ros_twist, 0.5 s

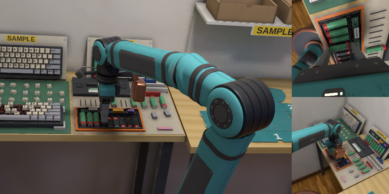R 467 39 43, 0 0 -100, 94 -35 0, 64. Camera -721 670 917, 72 -47 -51, -49 -86 12

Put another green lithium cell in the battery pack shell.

twist: {linear: {x: -0.001, y: 0.001, z: -0.013}, angular: {x: 0.00, y: 0.00, z: 0.00}}
gripper: {position: 0.054}
